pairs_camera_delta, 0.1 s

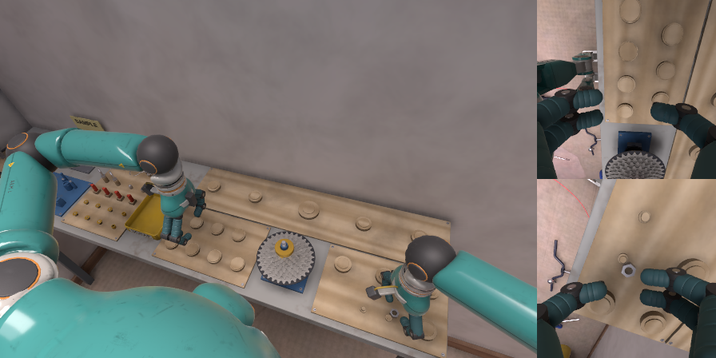R 274 276 669, 10 65 76, -14 -74 65, 31, tips 0 -27 129, 12 21 131, -12 20 131. L -181 112 746, 8 67 74, 37 -71 60, 45, tips 0 32 130, 12 -30 131, -12 -31 131. Base. Camera 749, -10 -66 -74

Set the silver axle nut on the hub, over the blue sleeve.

R: position x=-1 y=-1 z=+0 rotation rx=+0.0 ry=-0.1 rz=-0.2 grip=-5 thumb thumb_x=+0 thumb_y=+4 thumb_z=+0 index index_x=+0 index_y=-2 index_z=+0 middle middle_x=+0 middle_y=+0 middle_z=+0 | L: position x=+0 y=+0 z=+0 grip=+1 thumb thumb_x=+0 thumb_y=+1 thumb_z=+0 index index_x=+0 index_y=-1 index_z=+0 middle middle_x=+0 middle_y=+0 middle_z=+0 | base forward=+0 left=+0 turn_left=+0.0
